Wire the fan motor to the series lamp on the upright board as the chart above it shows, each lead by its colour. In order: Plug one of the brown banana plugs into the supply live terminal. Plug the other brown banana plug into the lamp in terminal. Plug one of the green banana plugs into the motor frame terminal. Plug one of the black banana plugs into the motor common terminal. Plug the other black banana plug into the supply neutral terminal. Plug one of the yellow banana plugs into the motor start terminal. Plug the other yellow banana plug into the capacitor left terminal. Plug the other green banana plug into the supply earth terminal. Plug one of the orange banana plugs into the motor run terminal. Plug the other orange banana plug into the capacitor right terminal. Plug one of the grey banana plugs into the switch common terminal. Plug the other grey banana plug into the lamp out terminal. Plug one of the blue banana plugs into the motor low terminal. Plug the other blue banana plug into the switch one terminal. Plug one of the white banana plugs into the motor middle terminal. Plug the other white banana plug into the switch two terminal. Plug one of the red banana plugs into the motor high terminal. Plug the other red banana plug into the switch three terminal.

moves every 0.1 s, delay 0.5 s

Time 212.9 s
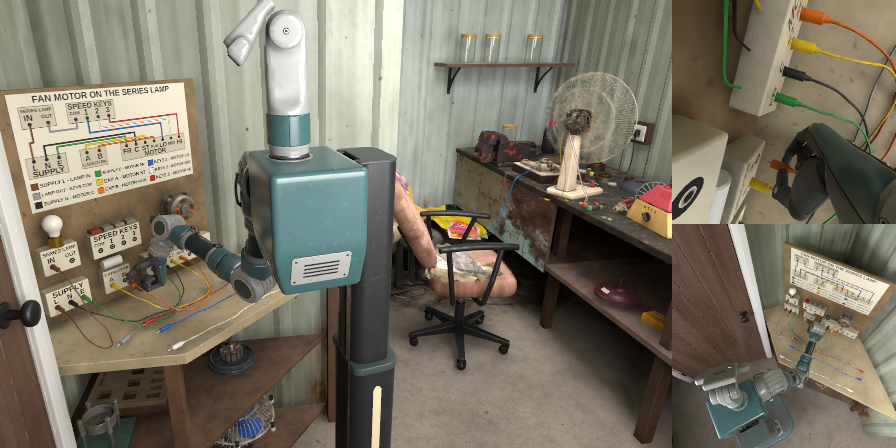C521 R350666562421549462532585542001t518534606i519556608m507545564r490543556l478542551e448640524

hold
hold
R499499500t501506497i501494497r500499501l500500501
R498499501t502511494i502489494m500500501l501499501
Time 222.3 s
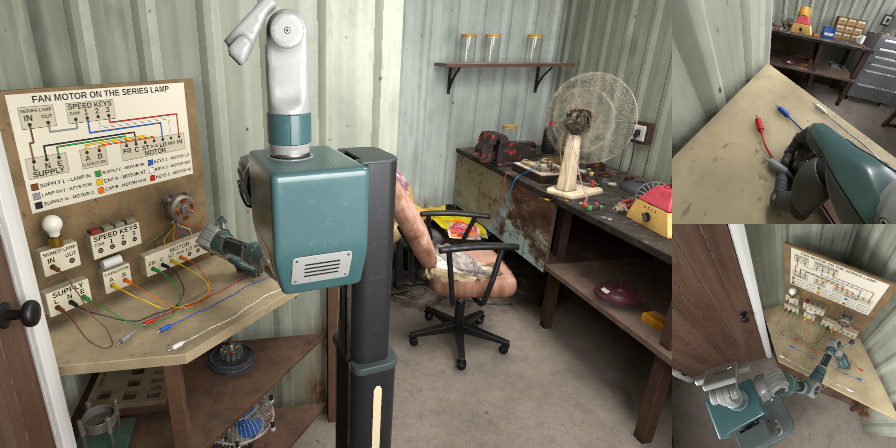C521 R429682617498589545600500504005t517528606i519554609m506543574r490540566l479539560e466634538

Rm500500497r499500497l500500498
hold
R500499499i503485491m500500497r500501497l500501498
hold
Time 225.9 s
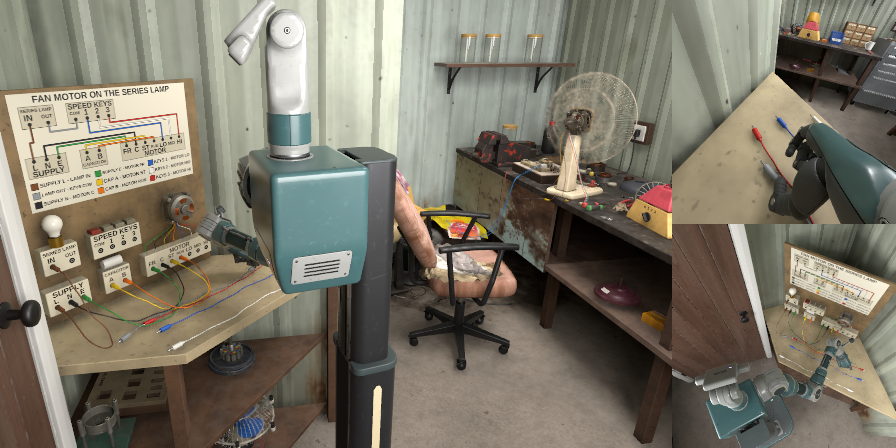C521 R429673617494590544599500513019t517524606i517571608m506544574r490540566l479539560e471633539

hold
Rt501505500i501495500
hold
Ri500495500
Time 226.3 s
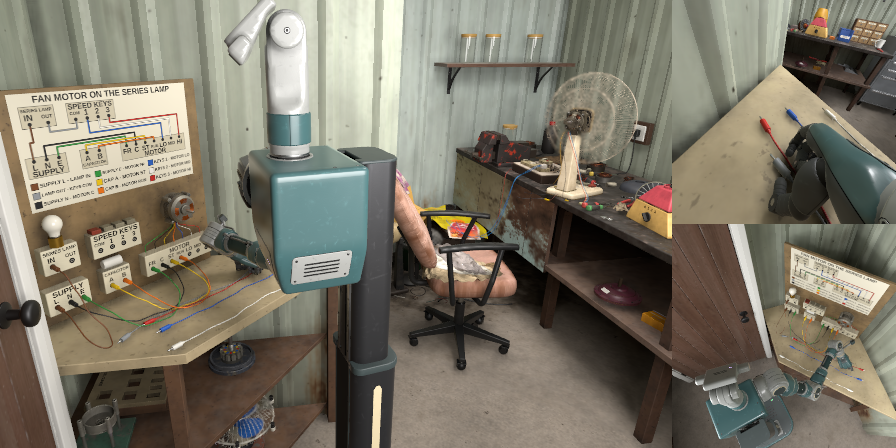C521 R429681619493590544599501515019t517523606i517571608m506544574r490540566l479539560e469634538

Ri500495500
Rt500501500i500495500
Rt500502500i501495500
Rt500503500i501495500
Rt500504500i501495500
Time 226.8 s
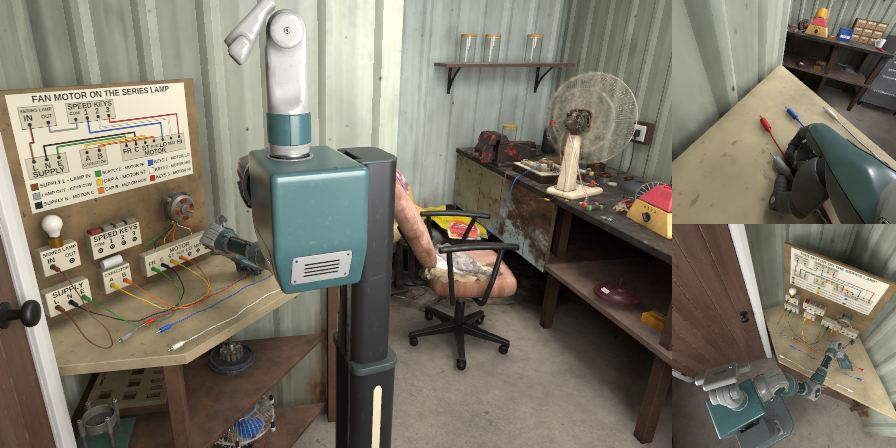C521 R429681619493590544599501515014t517527607i518567608m506544574r490540566l479539560e469634538

Rt500504500i500495500
Rt500500499i500499500
Rt500504498i500495498m500500499r500500499l500500499
Rt501508496i502491495m500500497r500500497l500500497
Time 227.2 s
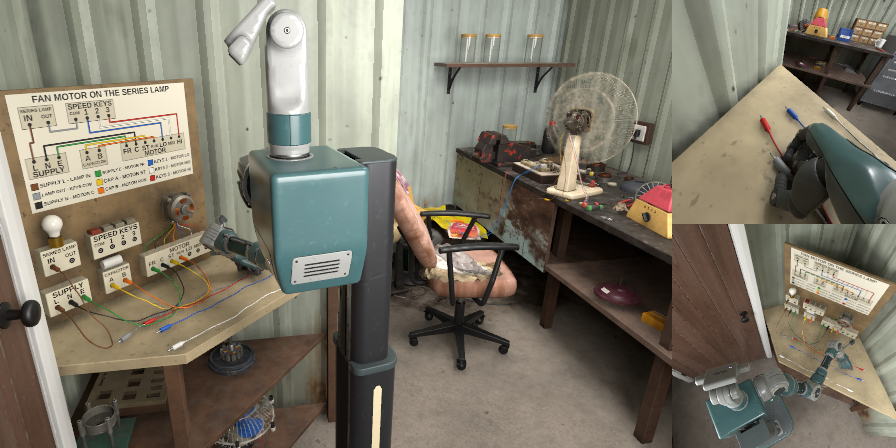C521 R429681619493590544599501515009t518529607i518562608m506544574r490540566l479539560e469634538

Rt501512495i502489494l501500497
Rt501511495i502489494m500500497r500500497
Rt501511495m500500497r500500497l501501498
Rt501508496i502492496m500500497l501500498
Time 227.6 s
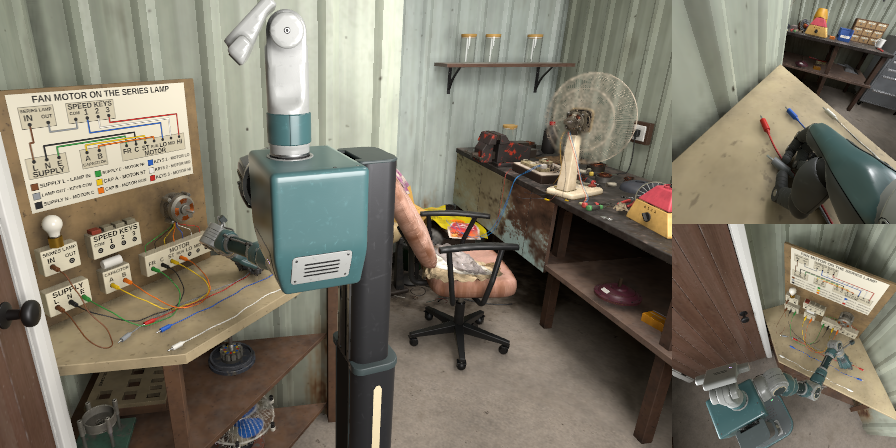C521 R429681619493590544599500515004t518532606i518558608m506544574r490540566l479539560e469634538

Rt500505497i501494497m500500497r500500497l500500498
Rm500500497r500500497l500500498
Rm500500497l500500498
Rm500500497r500501497l500501498
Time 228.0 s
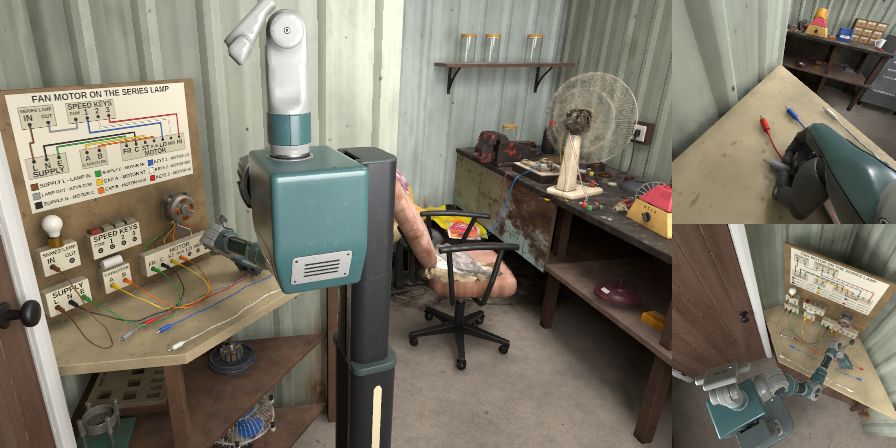C521 R429681619493590544599500515001t517534606i519556608m506544571r490540563l479539557e469634538

R501493496500499500500
R503480491501498501500t501505498i501494497m500501498l500501499
R505468484503494504500m500501498r499501499l500501499e526500495
R507460477507487508500e543500487
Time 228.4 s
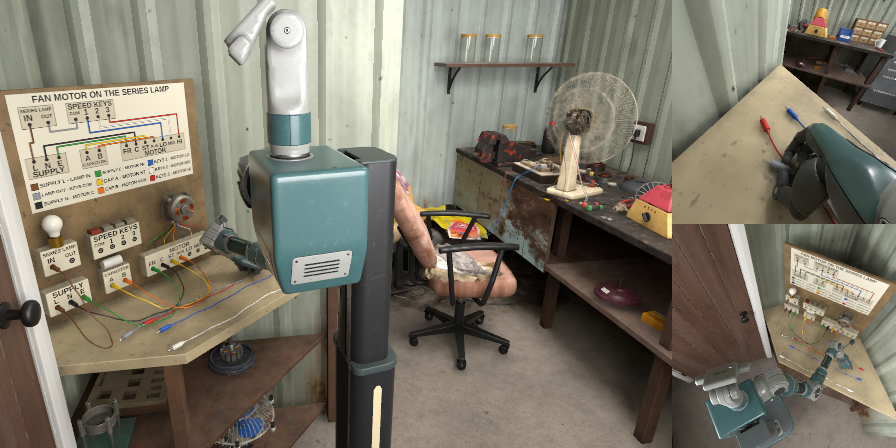C521 R429681619493590544599500515001t517534606i519556608m506544567r491540560l479539554e469634538

R501460469508482510500t501506497i502493496r499502499l500501499e546501480
R489465462507481510500t501507497i502492496e536501479
R476472459505482509500t501508496i502491495e520502484
R466477458502485507500t501509496e505503490
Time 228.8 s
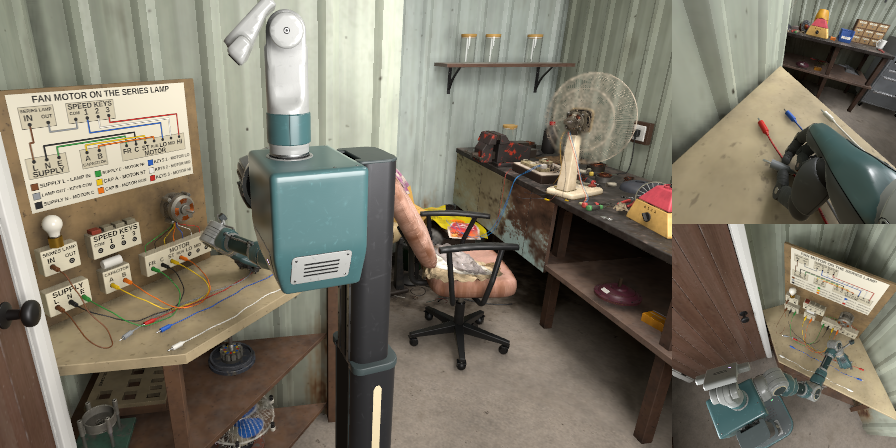C521 R429677617492589544599501517001t517534606i518556608m507544564r491541557l479541552e472634537

R461480458500487505500t501510495i501490494e492504496
R459481458499488504500e484505500
R458482459499489503500e478506503
R458482460498490503500e472506504
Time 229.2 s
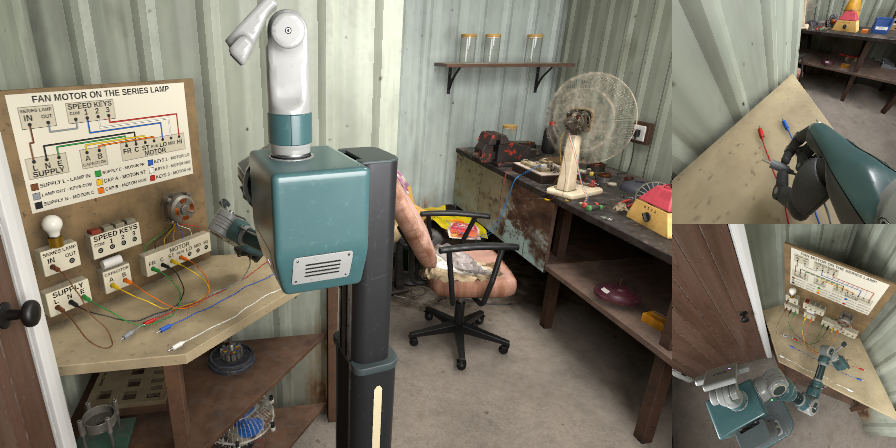C521 R428661605469582548591511539001t518534606i520556608m507545563r490543556l478542551e490635530

R458483460498490503500e468506504
R457484460497490502500e464505504
R457484461497491502500e460503503
R456484462497491502500e457503500
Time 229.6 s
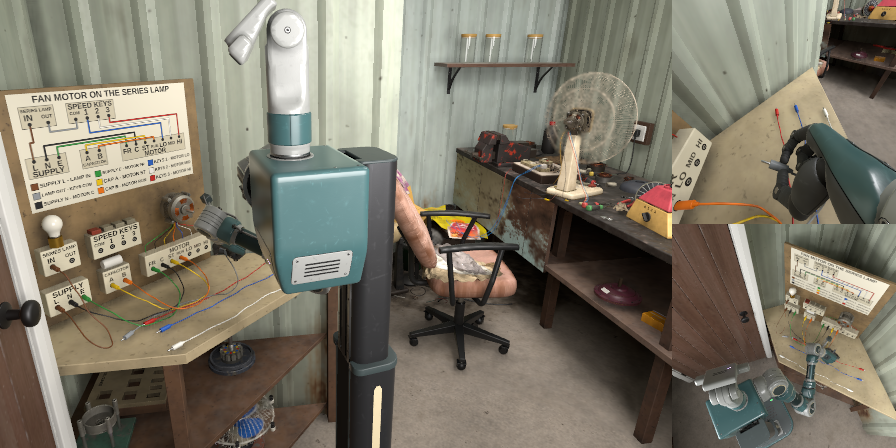C521 R412652586453578541580518557001t517534607i522556609m507545563r490543556l478542551e488637527

R455485462496491502500e450509481
R454485463495491502500t503510495e445513461
R452486466493491502500e442508455
R450489471491491501500e442499461
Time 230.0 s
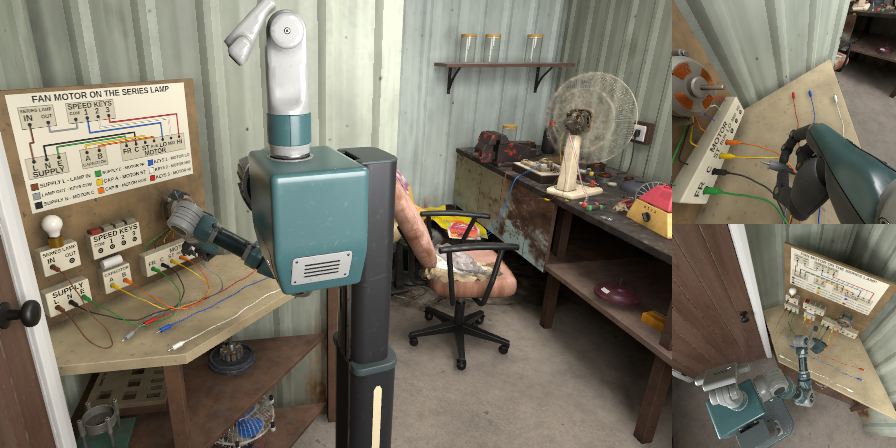C521 R393644569445578531570522568001t517534607i522556609m507545563r490543556l478542551e475639529

R451496486488493500500e446490476
R456504507484497498500e452483494
R466507519485499498500
R476505520491500499500
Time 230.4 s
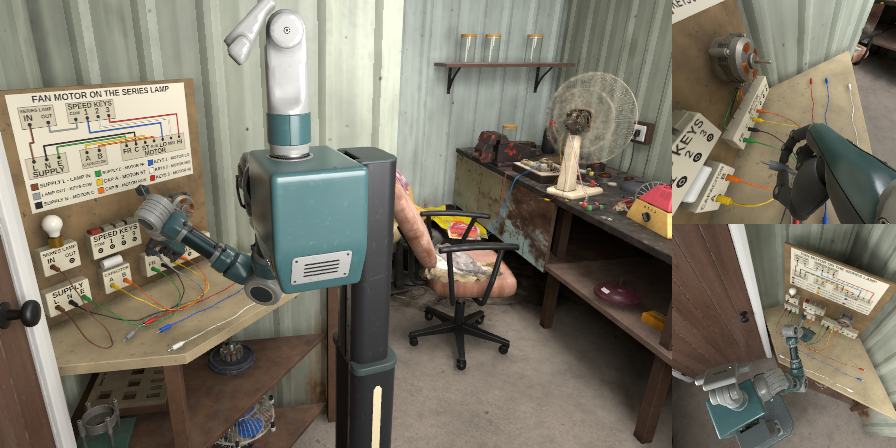C521 R371637550439578517559529576001t517534607i522556609m507545563r490543556l478542551e447643516

R486502513496500499500
R495499505
Rt504511494
hold
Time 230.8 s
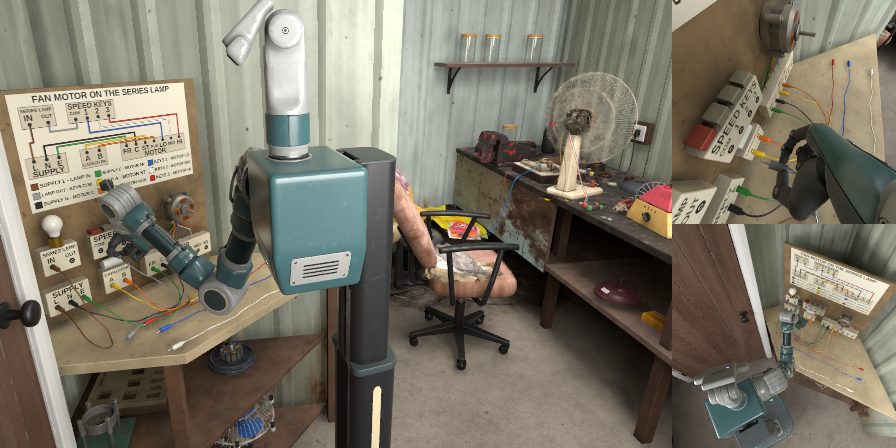C521 R352636545440580499553541574001t517534607i522556609m507545563r490543556l478542551e430639509

hold
hold
hold
hold
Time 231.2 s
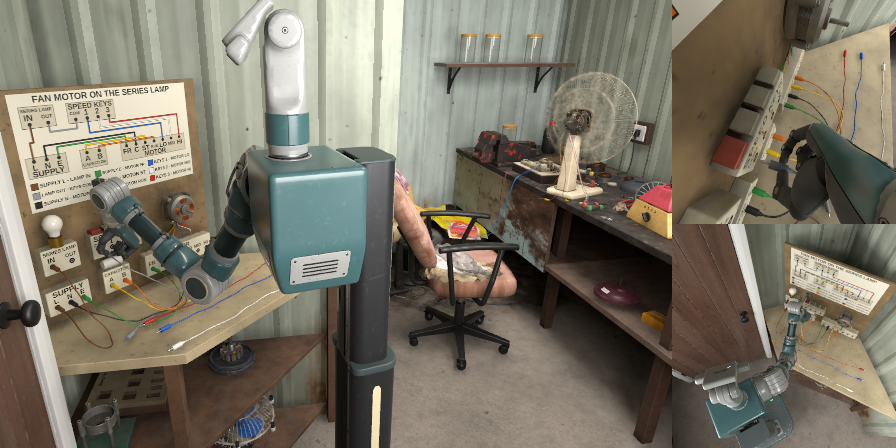C521 R344638551442581491554546570001t517534607i522556609m507545563r490543556l478542551e422635511

hold
R500499501499502500500
R498499503498502499500
R497499503
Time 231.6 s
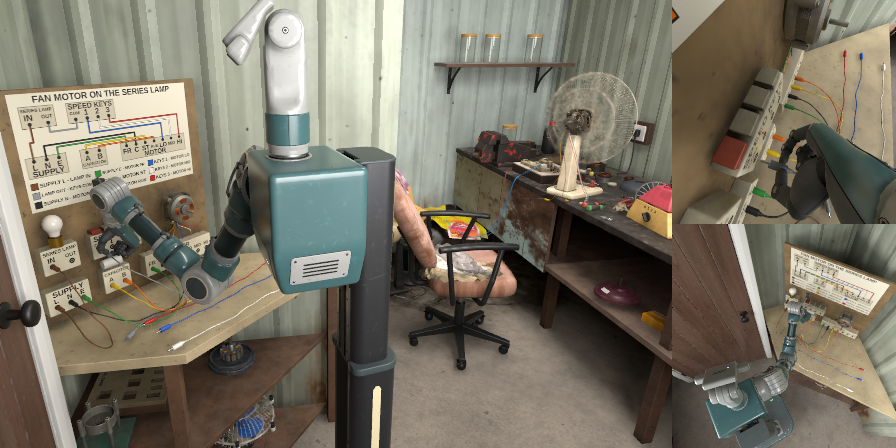C521 R344638551442581491554546570001t519534607i522556609m507545563r490543556l478542551e423635511

R498499503
R498499502500501500500t503510495i499489493
R499499501
hold
R501499500t498506498i497496499
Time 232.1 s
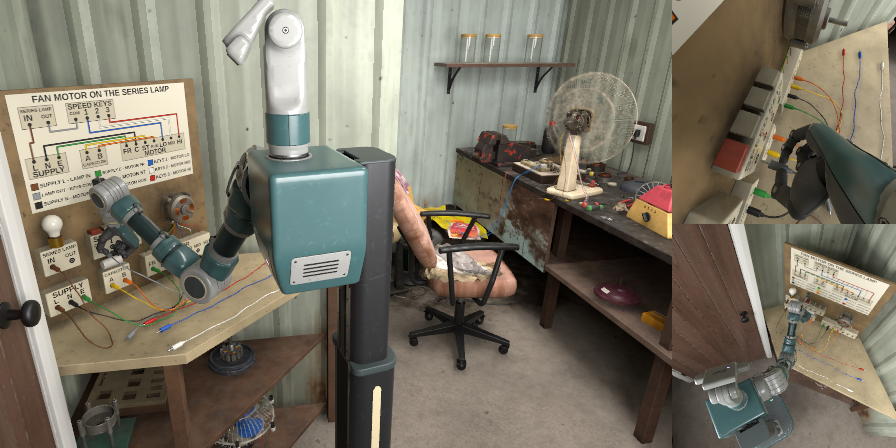C521 R343638551442581491556547569001t519534607i522556609m507545563r490543556l478542551e421634512

Rt497498502i496502502m500499511r500497510l501497509
Rt497502502
Rt498503501i498501501m500499509
Rt499505500
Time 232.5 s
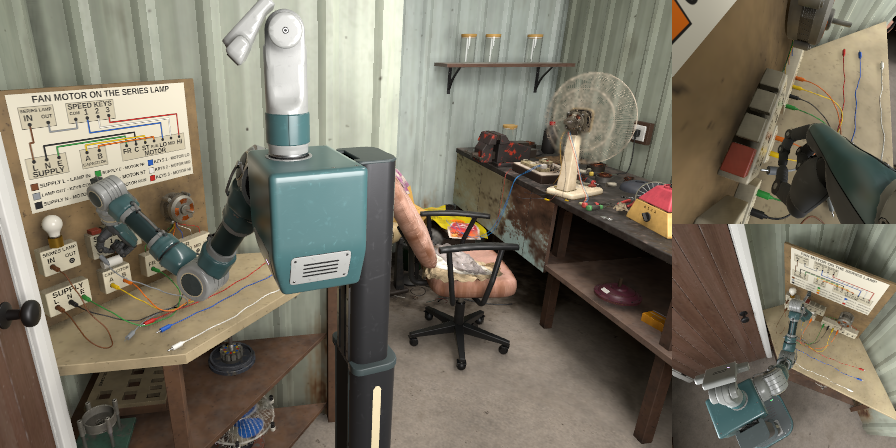C521 R342638552442581491556547568000t521539604i524549605m507545563r490543556l478542551e420633512

Rt500501499i500498499
Rt501502498i501497498m500500498r500501498l500501498
Rm500500497r500500497l500500497
Rm500500497
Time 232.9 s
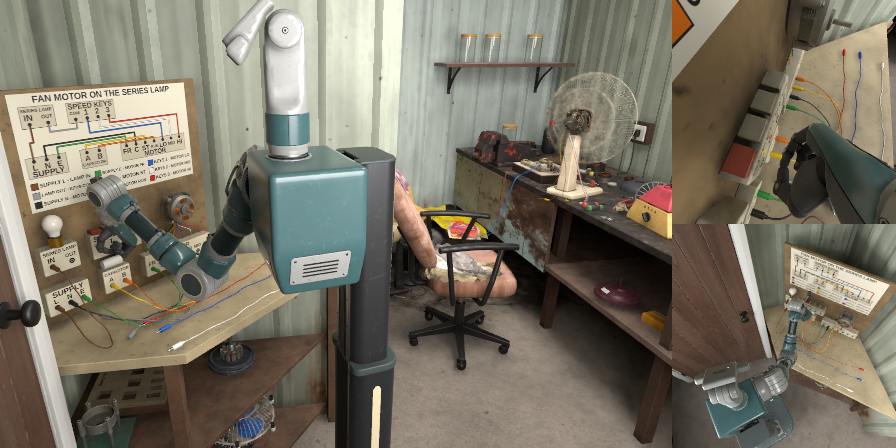C521 R342638553442581492556547568000t518538606i520551607m507543571r490540564l479539558e420633512

R505496499501499500500t500502499i500497499m500500497r500500497l500500498
R513488497504497501500r500501498
R521482493508494502500m500501498l501501498
R526482487513490503500r500501499l501501499
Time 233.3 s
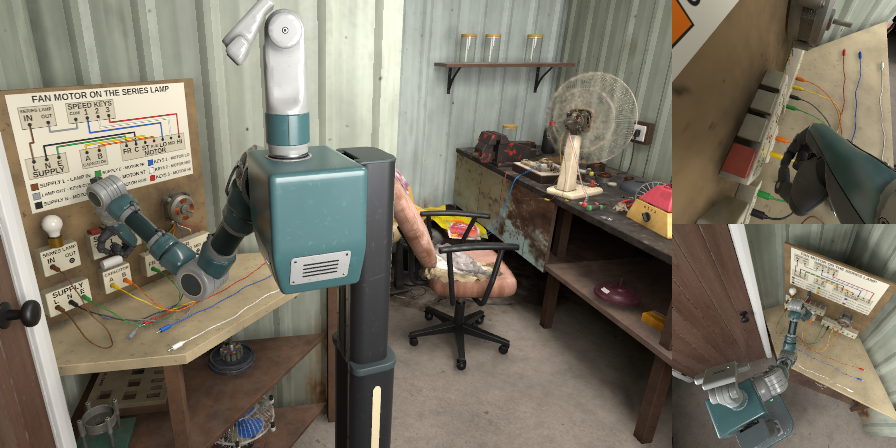C521 R342638553442581492556547568000t518540606i519552608m507543573r490540565l479539559e420633512

R526487483517486504500t500502499i500499499
R521497483519484503500t500497500i500504500m500500502r500500501l500500501
R513508485519483501500t500491500i499511500r500499503l500500502
R505520489518483498500t500489500i498513500r500499505l500500503
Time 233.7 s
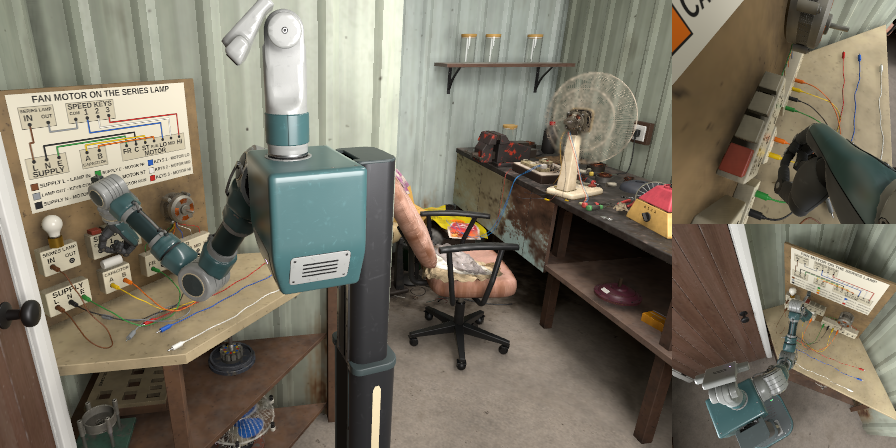C521 R344636552442581492555546570000t518540606i519551608m507543570r490540562l478539556e421634513

R498529491517483496500t500491501m499500502r500499503l500500502
R493536493516483495500t500496500i499505500m499500504r500500502l500500502
R492539494513484493500m500499503
R494540496506488490500m500500502l500499501e510497511
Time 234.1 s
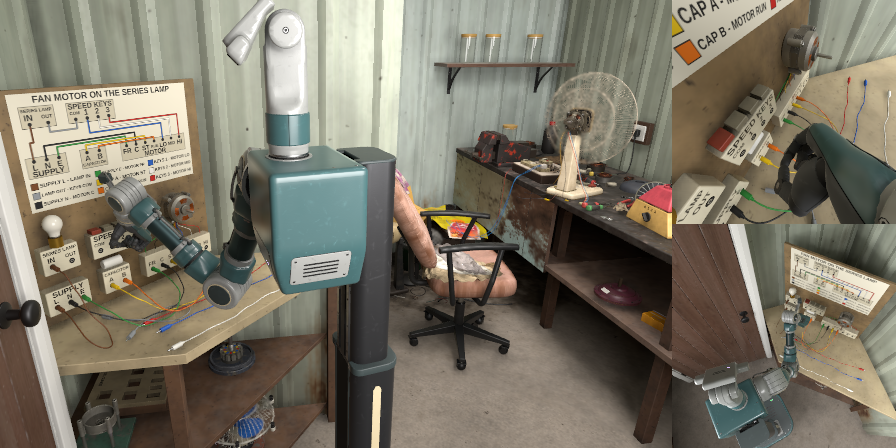C521 R354631547439579500538529588000t518539606i519552608m507544569r490541561l479540555e436640515

R497536498500493489500e500497508
R499528499497497491500
R500519499497499495500
R501509499498500498500
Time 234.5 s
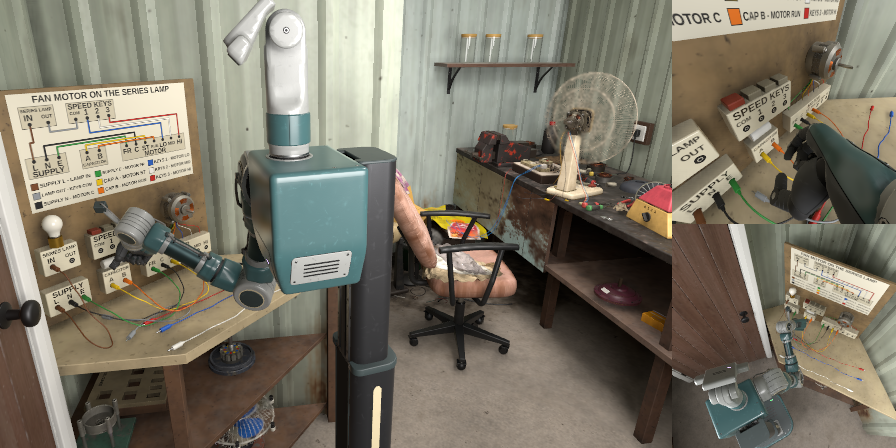C521 R354643543442582506514503599011t518529607i517565608m506544572r490540565l478540558e452643519

hold
R502499500500500500500
hold
R500500499500501500500
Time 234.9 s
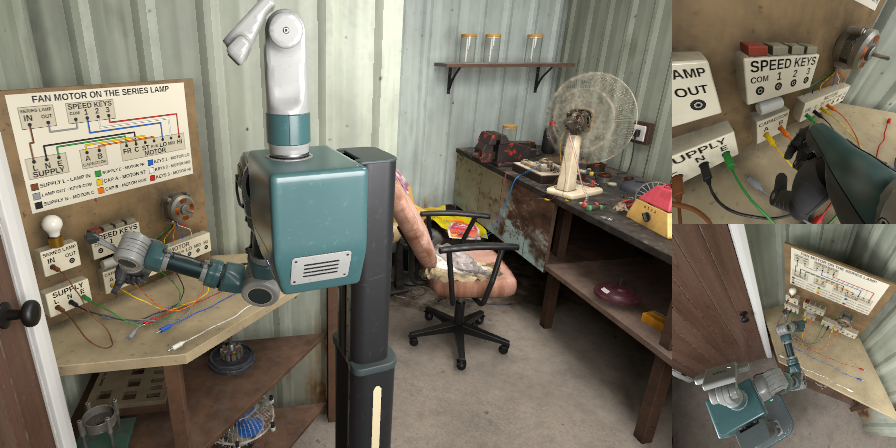C521 R352659542454589502502498600011t518529606i517566608m506544574r490540566l478539559e454642522

R498504498500505500500
R495509497500509500500
R492514497500512500500
R490518496500514500500
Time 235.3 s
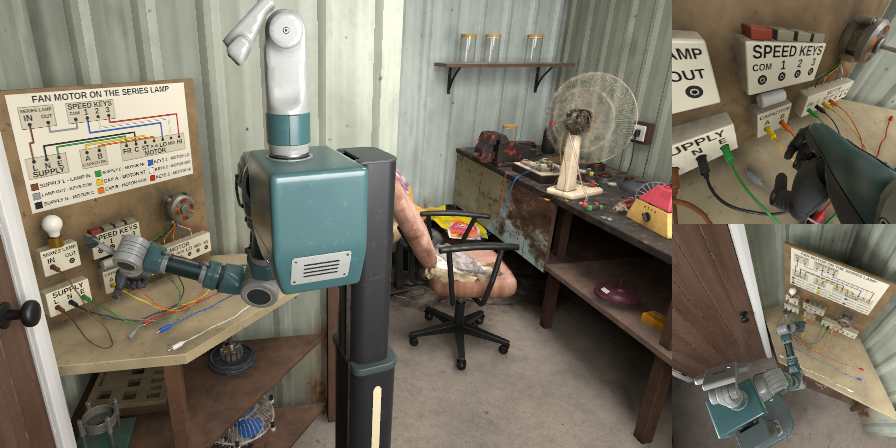C521 R352661542456590501501500600011t518529606i517566608m506544574r490540566l478539559e454642521

R490520496501514500500
R491521497501511500500
R493522499500506500500e489498494
R494521500e493498499
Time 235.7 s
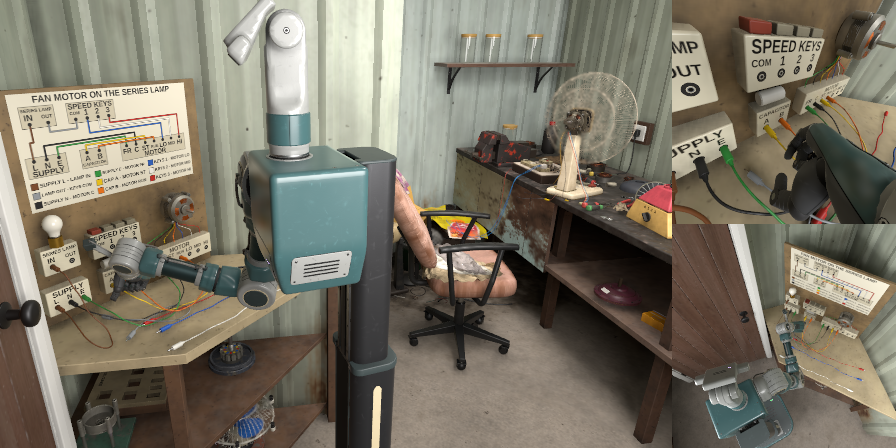C521 R350664541457590505511500599011t518529606i517566608m506544574r490540566l478539559e449643516

R493518501
R493514500
R494510500
R497506500t499499501
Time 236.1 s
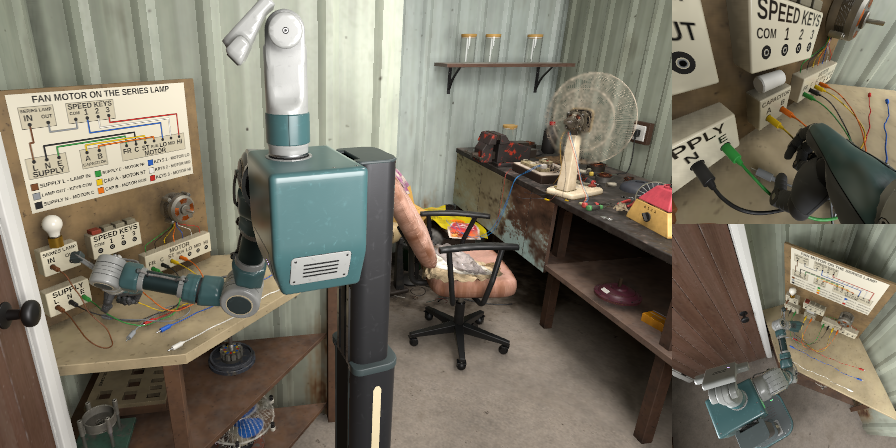C521 R346672541458590512527499596011t518529606i517566608m506544574r490540566l478539559e442643510

R500502500
hold
hold
Rt499504500i500496500
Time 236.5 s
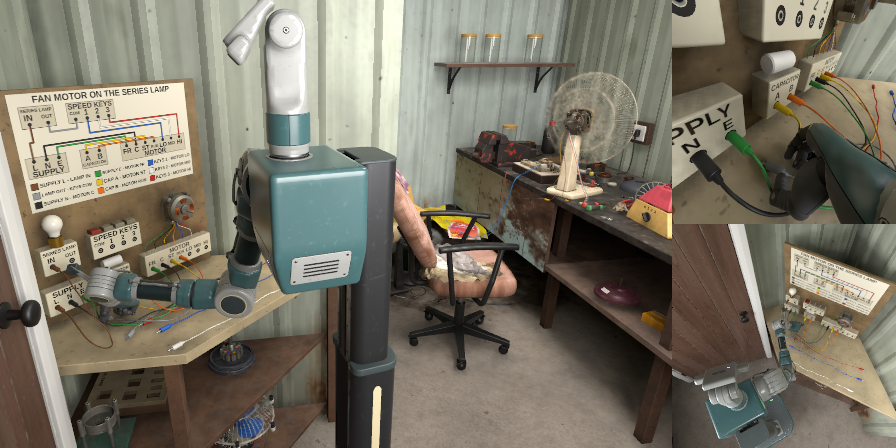C521 R343680541458590513529500596011t518529606i517566608m506544574r490540566l478539559e439643509

Rt499505500i500495500
R501500499i501495500
Ri501495500
Ri501495500
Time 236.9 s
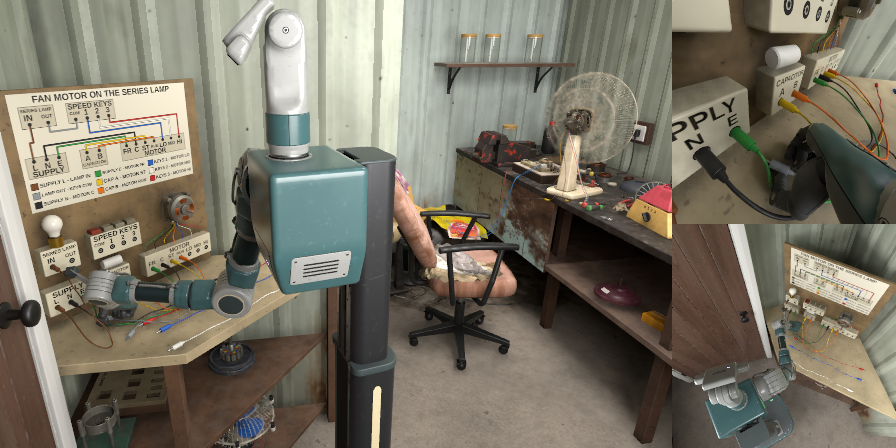C521 R342682541458590513529500596012t518528607i517566608m506544574r490540566l478539559e439642509

Rt499502500i500495500
Rt500503500i500497500
Rt500502498i500497498
Rt500506497i501493496m500500497r500500497l501500498
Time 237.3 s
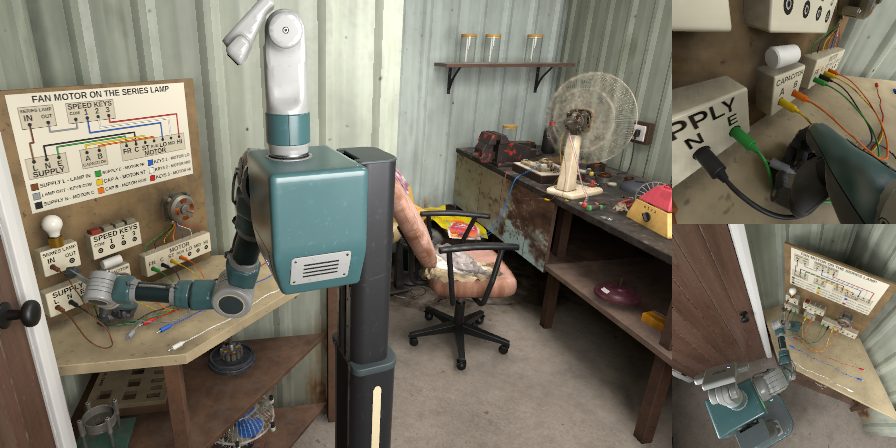C521 R342682541458590513529500596006t518532607i518562608m506544574r490540566l478539559e439642509

Rt501509495i502490494
Rm500500497r500500497l501501497
Rt501508496i502492496m500500497r500500497
Rt500505498i501494498m500500497l501501498
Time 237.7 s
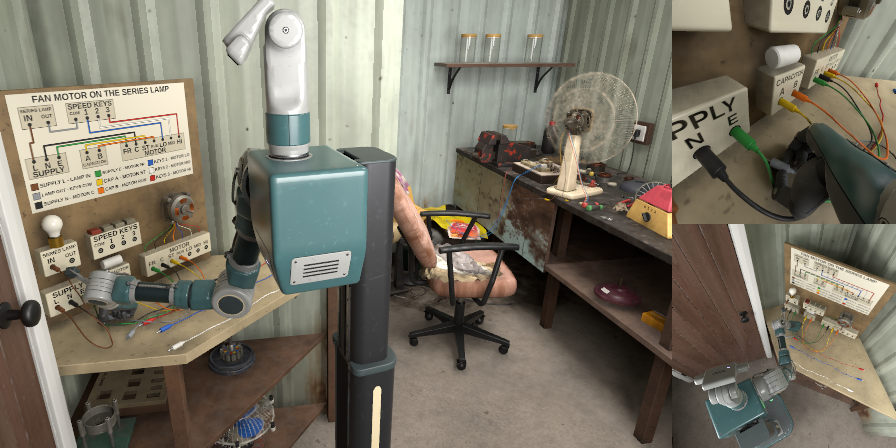C521 R342682541458590513529500596002t518534607i518558608m506544574r490540566l478539559e439642509

Rt500503499i501496499m500500497r500500497l500500498
Rt500504499i500495498m500500497l500500498
R503495499m500500497r500501497l500500498
R507485498m500500497l500501498
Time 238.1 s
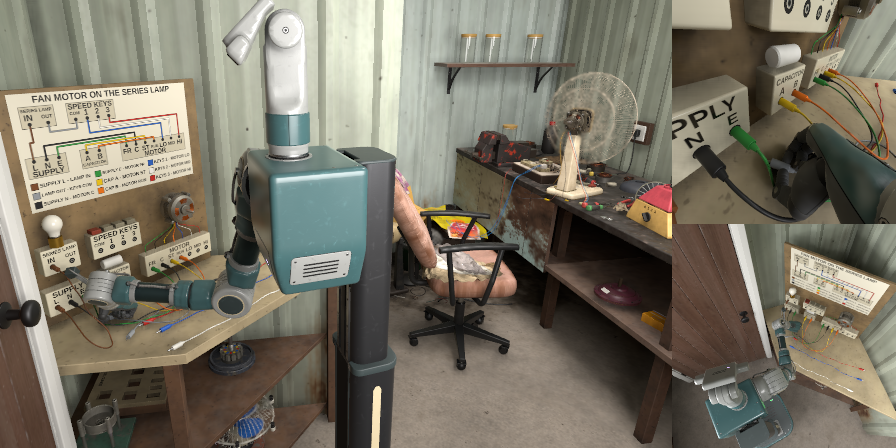C521 R342682541458590513529500596000t518535606i519556607m506544571r490540563l479539557e439642509

R511471497499502501500
R516458497496504502500
R517451498492506504500t500506497i501494497m500501499r500501499l500501499e501500502
R514450503488510506500t501507497i502493497m500501499e493498501
